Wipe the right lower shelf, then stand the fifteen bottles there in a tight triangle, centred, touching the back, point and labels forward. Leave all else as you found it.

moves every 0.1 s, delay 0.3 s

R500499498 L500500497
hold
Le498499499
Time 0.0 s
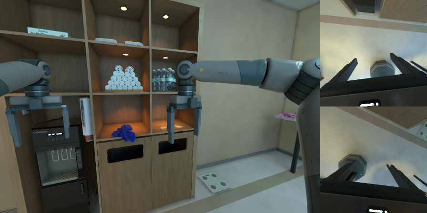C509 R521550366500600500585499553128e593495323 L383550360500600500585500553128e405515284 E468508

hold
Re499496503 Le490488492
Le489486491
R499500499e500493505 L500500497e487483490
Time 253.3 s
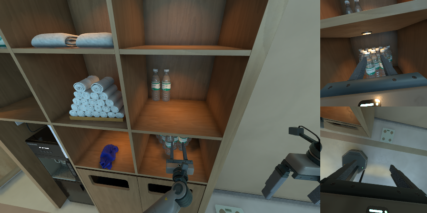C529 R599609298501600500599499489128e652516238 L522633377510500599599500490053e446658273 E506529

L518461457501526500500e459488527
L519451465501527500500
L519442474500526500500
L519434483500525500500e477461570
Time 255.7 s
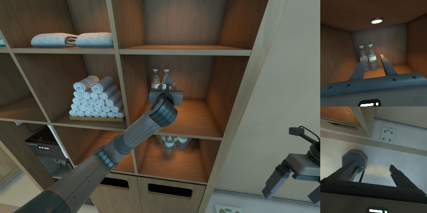C529 R599610298501600500599499489128e652517237 L505548400509500600600499491053e437607332 E506529

L476492569500485500500e514469512
L479493565500489500500e513471510
L483495555500493500500e510475508
L487496542500496500500
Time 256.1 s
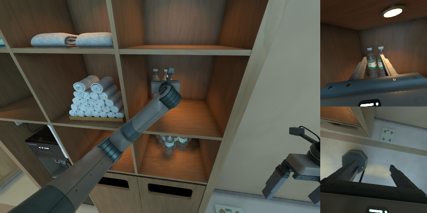C529 R599609298501600500599499489128e652517237 L498545423489500599599499511053e441599336 E506529

L491497528
L494498518
L496498510
hold
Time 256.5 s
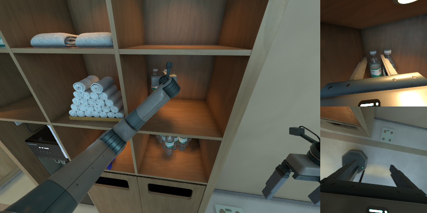C529 R599609298501600500599499489128e652517237 L493543440480500598598499520053e445590338 E506529

L498499501
hold
hold
hold
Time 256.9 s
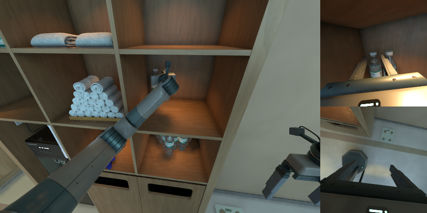C529 R599609298501600500599499489128e652517237 L492543444480500598598499520053e445588339 E506529

hold
L499500499
hold
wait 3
Le510506497
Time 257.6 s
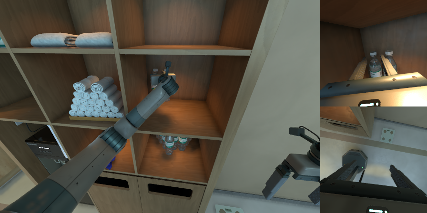C529 R599609298501600500599499489128e652517237 L492543444480500598598500520053e445588339 E506529

Le518513494
Le525518491
Le528520489
Le528517489
hold
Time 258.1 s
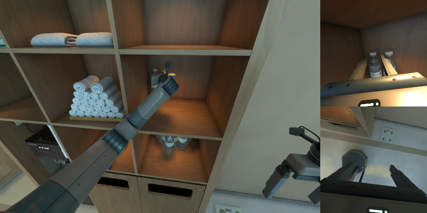C529 R599610298501600500599499489128e653517237 L492543444480501598598499520053e447590338 E506529

hold
L497499499501499500500
L498500499
hold
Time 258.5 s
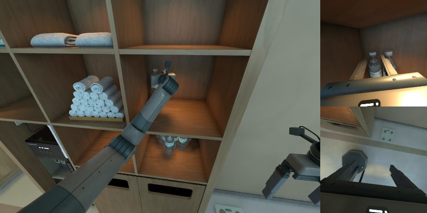C529 R599610298501600500599499489128e652517237 L492543444480501598598500520053e455596335 E506529

hold
hold
L497497507
L494496516
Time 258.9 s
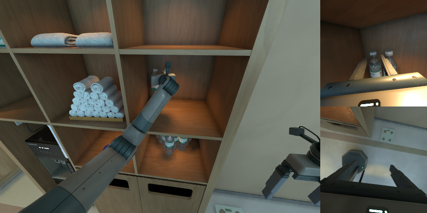C529 R599610298501600500599499489128e652517237 L492544445480500598598499520053e456596334 E506529

L491495531500501500500
L489496540
L489496539
L491497532
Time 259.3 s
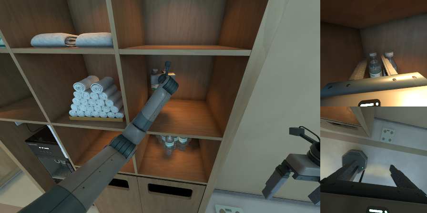C529 R599610298501600500599499489128e652517237 L492543448479500598598500521053e456595335 E506529

L493498521
L495498513
hold
L498499502500500500500
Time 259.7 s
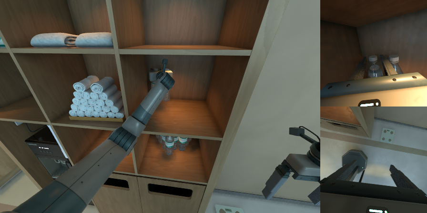C529 R599610297501600500599499489128e652517237 L489542461480500598598500520053e456586338 E506529

L498499500
L498499499500500500473
hold
hold
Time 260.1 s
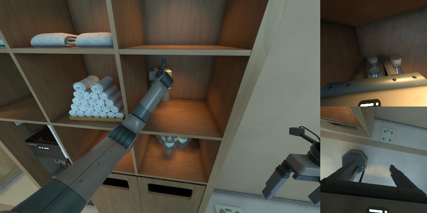C529 R599610297501600500599499489128e652517237 L488542463480500598598500520053e456585338 E506529

hold
L499497498500500500492
L498491496
L498485491
L498483478
L500484463501499500500
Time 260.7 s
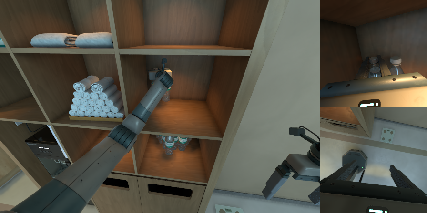C529 R599610297501600500599499489128e652517237 L488542463480500598598500520031e456585338 E506529

L512490451501496500500
L526494446501492500500e525512490
L542497447501489500500
L552500451501487500500
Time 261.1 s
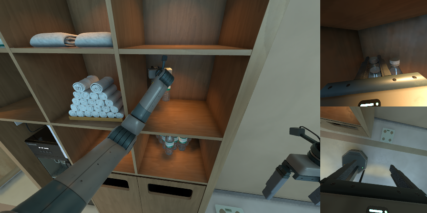C529 R599610297501600500599499489128e652517236 L488539456480501598598500520031e456586337 E506529

L555500456501487500500
L550500461501488500500e548482487
L537502470501491500500e531481493
L523505479501494500500e518487496
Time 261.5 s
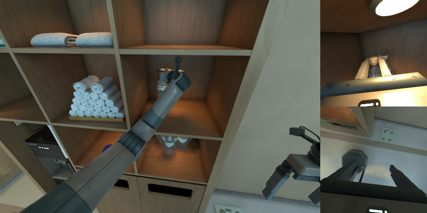C529 R599610297501600500599499489128e653517236 L501539440469501595595500531031e466589334 E506529

L511506488
L504507494
L501504496
hold
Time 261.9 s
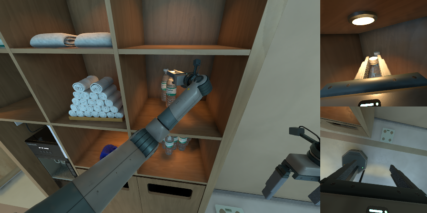C529 R598609297501600500599499489128e652516237 L514541431460500592592500540031e478584331 E506529

hold
L499499498
hold
hold
